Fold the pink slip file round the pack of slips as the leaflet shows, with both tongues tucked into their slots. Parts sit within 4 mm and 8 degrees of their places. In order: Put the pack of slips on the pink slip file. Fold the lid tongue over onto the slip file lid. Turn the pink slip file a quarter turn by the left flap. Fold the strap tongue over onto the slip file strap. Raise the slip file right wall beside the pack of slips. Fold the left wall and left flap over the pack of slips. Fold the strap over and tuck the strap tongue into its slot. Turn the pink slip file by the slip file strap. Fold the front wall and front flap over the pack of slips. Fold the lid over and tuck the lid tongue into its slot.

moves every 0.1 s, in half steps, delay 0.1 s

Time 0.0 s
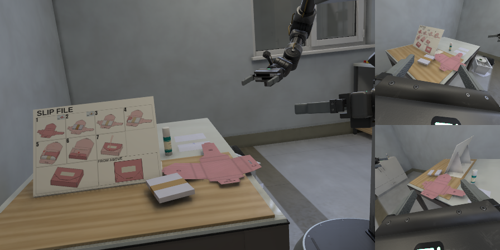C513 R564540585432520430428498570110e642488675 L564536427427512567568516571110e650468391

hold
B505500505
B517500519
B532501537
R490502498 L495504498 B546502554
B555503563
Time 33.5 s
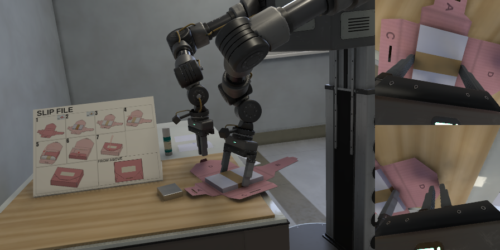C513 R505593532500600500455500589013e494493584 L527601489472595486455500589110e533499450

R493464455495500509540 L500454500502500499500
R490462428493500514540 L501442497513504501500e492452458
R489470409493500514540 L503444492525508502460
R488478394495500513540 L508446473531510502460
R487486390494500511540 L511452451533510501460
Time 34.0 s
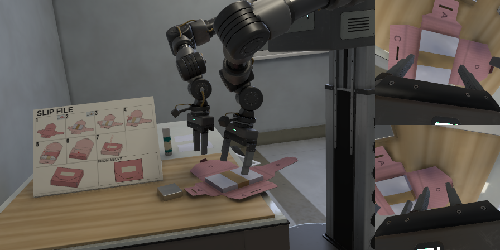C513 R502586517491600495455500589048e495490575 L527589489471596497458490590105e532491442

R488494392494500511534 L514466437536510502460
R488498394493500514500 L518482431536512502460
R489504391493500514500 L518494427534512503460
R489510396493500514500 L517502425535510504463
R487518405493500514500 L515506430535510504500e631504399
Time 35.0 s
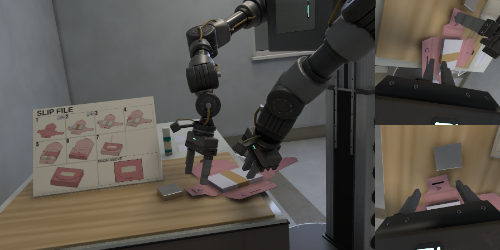C513 R497592474474596487455500589087e513495537 L534585460473580554475440576017e580489384

L501500502503500501500
hold
L500500500
hold
hold
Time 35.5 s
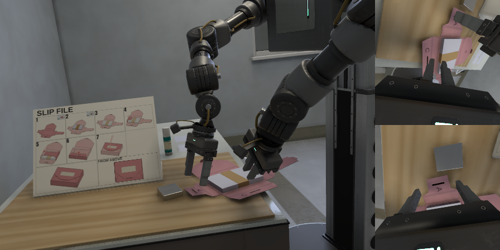C513 R497592474474596487455500589087e513496537 L534585460472578556476438575017e582489383

hold
hold
hold
R502500499
R503500501
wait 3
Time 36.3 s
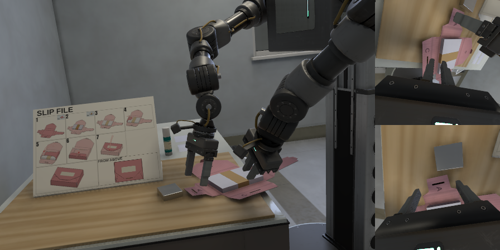C513 R497592474474596487455500589087e513496537 L534585460472578556476438575017e582489383

R495514498
R492530497
R490540498
R489538496
R492528497
R495518498
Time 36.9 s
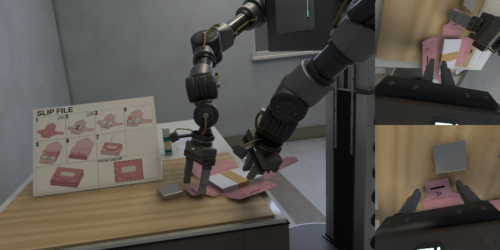C513 R495599474474596487455500589087e517500535 L534585460472578556476438575017e582489383

hold
hold
R499500498
hold
hold
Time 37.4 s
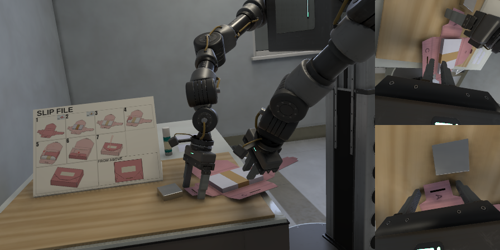C513 R494602473474596487455500589087e519502534 L534585460472578556476438575017e582489383

R501498502500500500471
hold
hold
R500500500
hold
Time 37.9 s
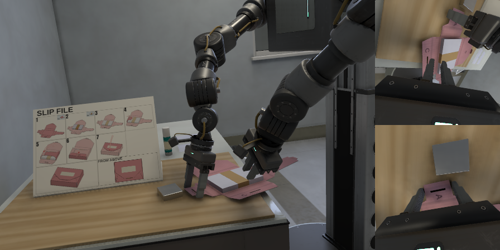C513 R494601473474596487455500589065e519502534 L534585460472578556476438575017e582489383

hold
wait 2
R495500519500506500500 L501500497502500499500
R492500543500514500500 L501498493504502500500
R485500570500524500500 L502498490504502500500
R482502584502532499500e458498558 L502498490504502500500
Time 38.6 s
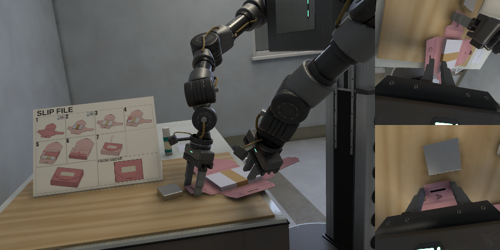C513 R494601479473596488461500592064e516502538 L534585459473577557476437574017e583489383

R482502589502536499500 L503500488504502500500
R484502583502536499500 L503500488506502499500
R486500578500538500500 L505500487506502499500
R488500573500538500500 L503500488505502502500
R494500570500538500500 L503500488505502502500
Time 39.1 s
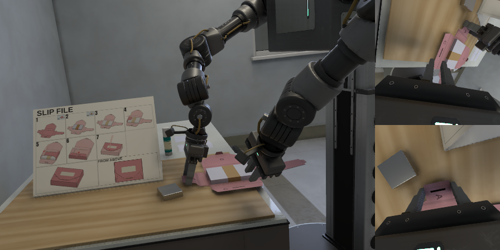C513 R489601501471596498496501600064e506503555 L535585455474574562478433571017e586489382

R495500568502536499500 L503502488504502500500
R498500564502538499500 L503502488506500499500
R499500562500538500500 L503504488506500499500
R504500559500538500500 L502504490504502500500
R508502558502538499500 L502506490504502500500
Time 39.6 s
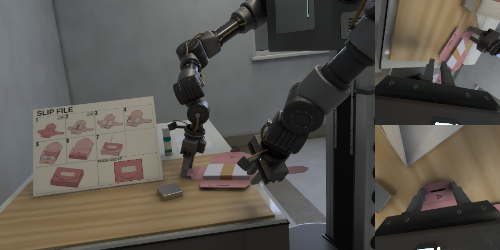C513 R489601516472596507526500597064e504505563 L535585453474571565478430568017e588489381

R511502554502538499500e496506526 L504506489505502502500
R512500553500538500500e492498521 L504506489507502501500
R515500550500538500500e491492515 L501508488
R516500547502536499500e490490513 L502508490504502500500
R520500546502536499500e491488510 L503508492504502500500
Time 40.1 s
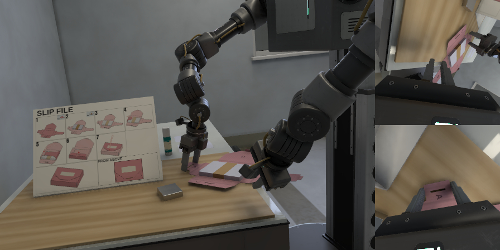C513 R492602529476596516557500582064e502506570 L536587450475568569480427565017e589490381

R524500544500538500500e491488510 L504510494506502499500
R527500541500540500500e492488508 L502512495506500499500
R528500538502538499500e493488505 L500512496507502501500
R530500535502538499500e495490504 L500512496
R533500531500538500500e493488505 L501512497504502500500
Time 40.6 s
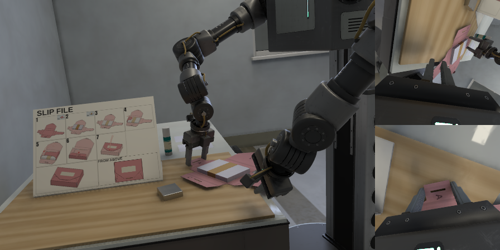C513 R498602540482596523580500559064e500503573 L536590448476564573481423562017e589493382

R533500529500538500500e495488502 L502512499504502500500
R533500525499536498500e495490502 L502512499507502501500
R529500520499530498500e496492500 L502512499
R522500515502524499500e497494499 L502512499504500500500
R512498508e499496498 L498506501
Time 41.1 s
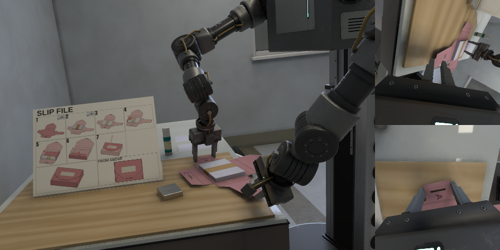C513 R506602546490596527595500533064e499501574 L537593448477561576482421559017e589496383

L500506500502500499500
hold
hold
hold
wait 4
L496512515
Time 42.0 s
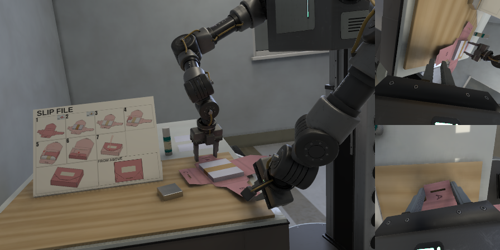C513 R507601546491596528596500529064e499500573 L537594448477560576482420558017e588497384

L490522528
L491522530
R501500502499500498500 L493512518
L500506509
hold
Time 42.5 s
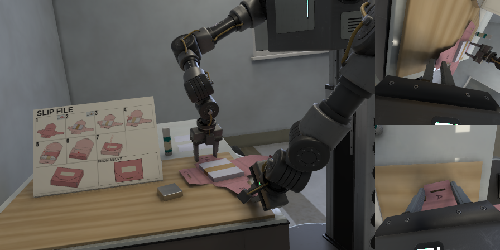C513 R507602546491596528596500529064e499500573 L535598453477560576482420558017e586501386

L500500500
L500500500500500500489
hold
L500498500
hold
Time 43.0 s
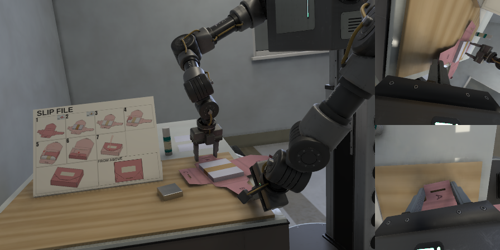C513 R507601546491596528596500529064e499500574 L535598453477560576482420558002e586501387

L498498501497500499500
L499500503485500496500
L499498503473500492500
L499498503465500489500
L499498503464500487500
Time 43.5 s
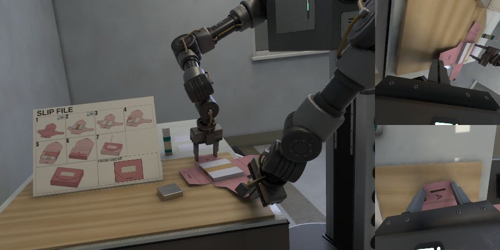C513 R507601546491596528596500529064e499500574 L535597453480572566479431569003e582497386

L501500502465500489500e454466509
L501498502465500489500
L501498502464500487500
L499498503464500487500e450488526
L499500503462502488500e451500532
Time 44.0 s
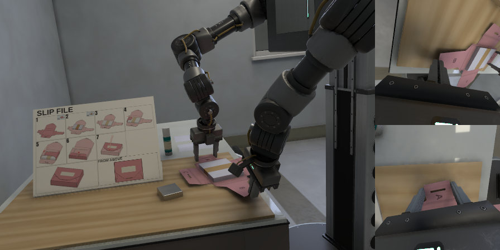C513 R507601546491596528596500529064e499500574 L535597454487589543474455585003e573491389

L499502503462500488500
L501500502464500487500
L499500503464500487500
L499500503464500487500
L499500503465500489510
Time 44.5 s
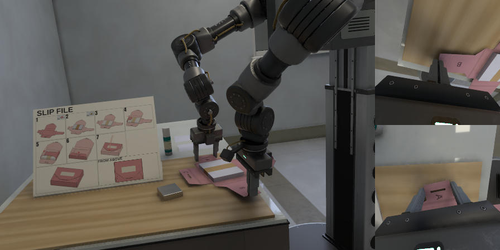C513 R507601546491596528596500529064e499500574 L535597454496599513471486595002e559489399

L500498504477500493500
L499496507
L498498510
R502500499 L497502512
L498512510
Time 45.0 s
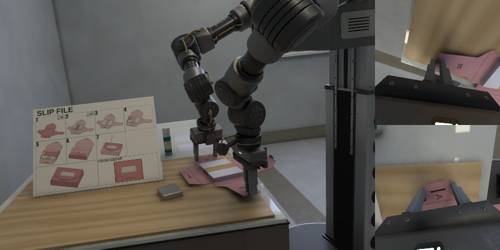C513 R507601547491596528596500529064e499500574 L535597455500600500471500596013e549488409

L499520507
L500522504
L500520504
L500514504
L499510507
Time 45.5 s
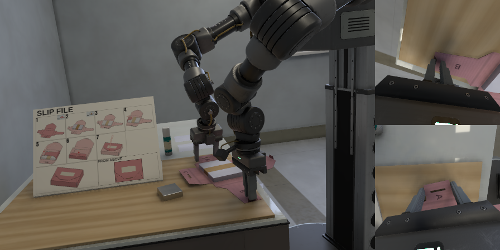C513 R507602547491596528596500529064e499500574 L534601457500600500471500596013e548492411

L498508505
L499508503
L499506503
R500500500500500500519 L500504500
L502492495
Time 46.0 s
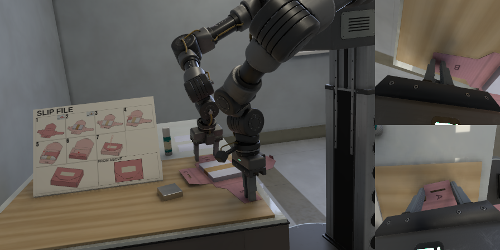C513 R507602547491596528596500529064e499500574 L534602457500600500471500596013e548493412

R500498500 L502480490501502502500
R500484500e492480492 L497464499501512508500e502470484
R500470500499498498500e486460489 L493456518503522516488e496468491
R499468498499484494500e484444483 L487458545503528521500
R500478500498470490500e485450491 L482468564502530519500
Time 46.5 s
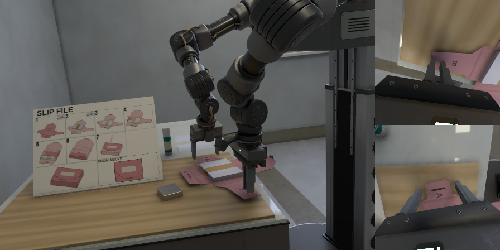C513 R507598546492596527595500530083e497497573 L533595459493600501480497598012e548488410

R501480502497462488500 L476480576500530520500
R501478506497462488461 L475492578498530520500
R500476509497462488500 L476506580499530522500
R500478511497460488500 L477516578499528522500
R501482513497460488500 L481528565496528521500
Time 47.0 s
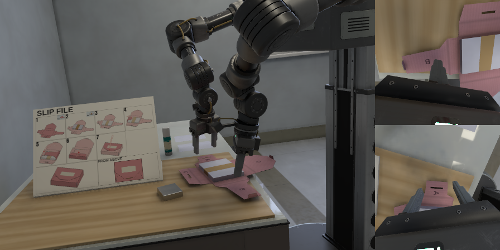C513 R507592548493597523580492559066e494487574 L528592478476597505507497600000e541489420

R500484515497460488500 L485534555496526521500
R500488520498462490500 L488536533497518514500e508542518
R501490522496460491500 L495532518e518542501
R501494523496460491500e495498544 L500528504e517534495
R500498524496460491500e497506549 L502524499e514524496
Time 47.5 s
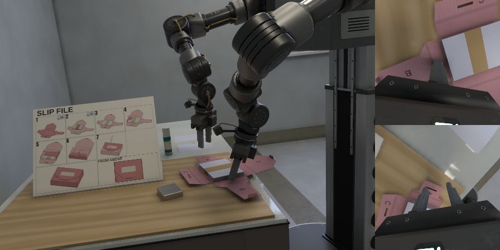C513 R507589552495598517553488584044e492482581 L525600488466594508523500597000e541500428

R500504524496462491500e498504545 L499514498
R499508522497460493500e499504538
R500512520497460493500e498502536
R499514518495460493500e502512540
R498516516495460493500e505520546
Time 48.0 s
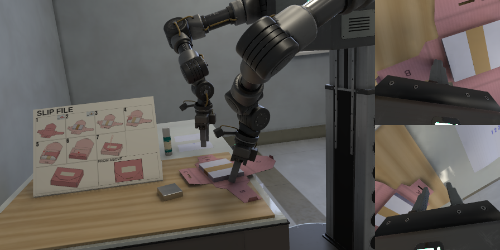C513 R508590558496599513521488597044e491483591 L525601488466594508523500597000e543502427

R500518515495460493500
R499522512495460493500
R497524508496460495500
R499522503496460495500
R501520502496462495500e508522529
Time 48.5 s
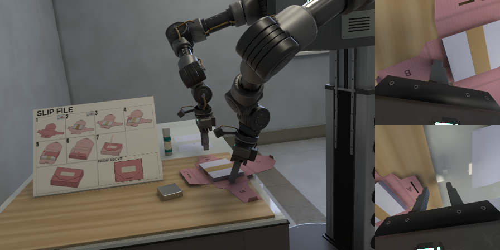C513 R508596561498600507482493598044e493487600 L525601488466594508523500597000e543502427

R499516503497476497500e509524526
R499512503497490499500
R499506498
R499502498
hold
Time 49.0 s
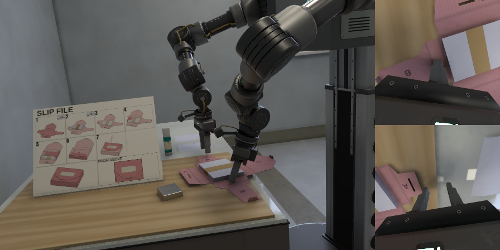C513 R508599561498600505471495596044e494491604 L525601488466594508523500597000e543502427

hold
hold
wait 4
R497502499
hold
hold
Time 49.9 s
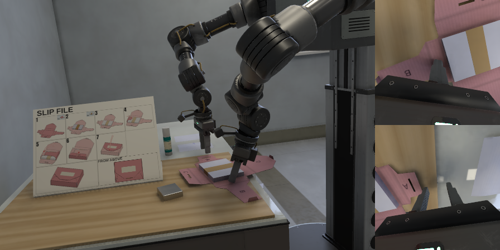C513 R508599561498600505471495596044e494491604 L525601488466594508523500597000e543502427

R499500498
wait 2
R499512494
R502524490
R503520488
R502506490
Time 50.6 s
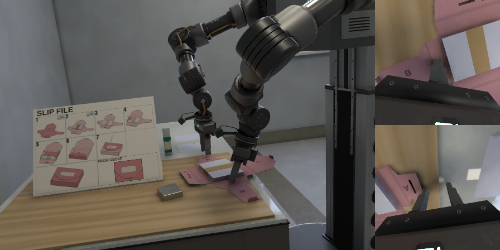C513 R508602560499600505471495596044e495493602 L525601488466594508523500597000e543502427

R500492491
R500486491
R501476488497500499500
R502470484495500498500
R506466478492500497500
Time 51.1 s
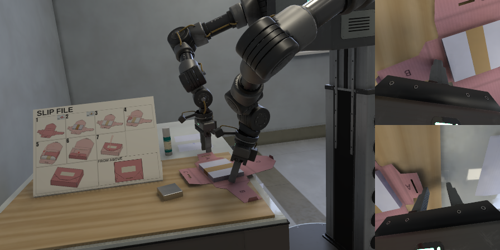C513 R509598558499600504471495596043e494492601 L525601488466594508523500597000e543502427

R509466470489500496500
R510478463480500494500
R512494462467500490500
R510508463461500486500
R510512463459500487500
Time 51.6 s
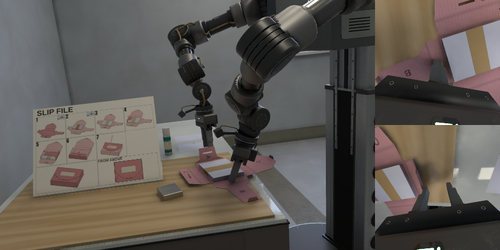C513 R511593551504599487471513595044e494490608 L525601488466594508523500597000e543502427

R510514458459500487500
R514514457459500487500e528534553
R513514455459500487500e527536543
R513516455462500488500e526538530
R511512460475500493500
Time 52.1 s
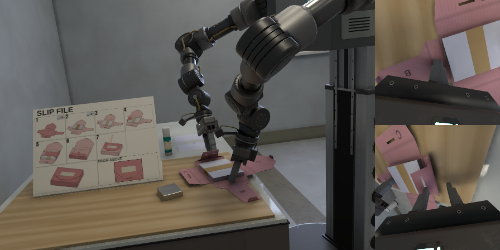C513 R514596540514588455475547584044e501498622 L525601488466594508523500597000e543502427

R509506466
R508498468503500501500
R506494473510500502473
R506492478518500505500
R505492481520500506500
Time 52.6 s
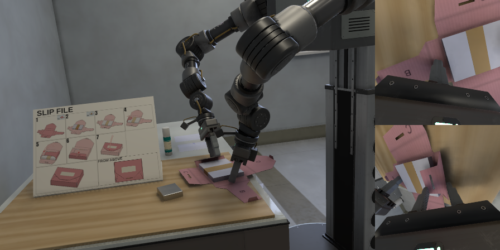C513 R516596533515587452475550583044e502502619 L525601488466594508523500597000e543502427

R503496488515500504500
hold
R500506500
R500512500 L502510499
R500512500 L502496499
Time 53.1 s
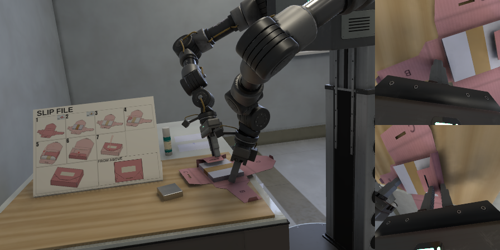C513 R517596531512591459474542587017e499500611 L525601488466594508523500597000e543502427

L503480497501498497500
L505462482502488490500
L512452462502478484540
L519454435502472480540
L527466412501472478540
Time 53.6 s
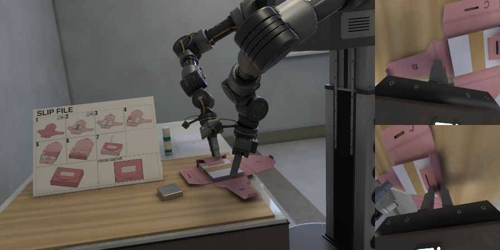C513 R517597530513590459474543586017e499501611 L527594483472596506513498599005e542497424

L531478397501470478540e533458426
L531488392501470478530e540462428
L532500394499470477500
L531510397497470479500
L530524408497470479500
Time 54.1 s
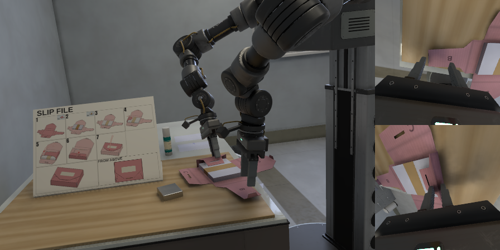C513 R517597530513590459474543586017e499501611 L534590457490599501487498599056e550488407

L525534422496472480500
L516538447496482486500
L508536473
L502524490
hold
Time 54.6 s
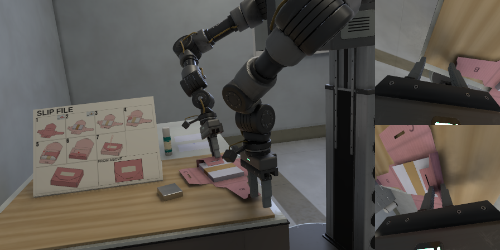C513 R517597530513590459474543586017e499501611 L538598443501600498471502596056e558490400

hold
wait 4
L497512503
L495522509
L496518511
L497506512
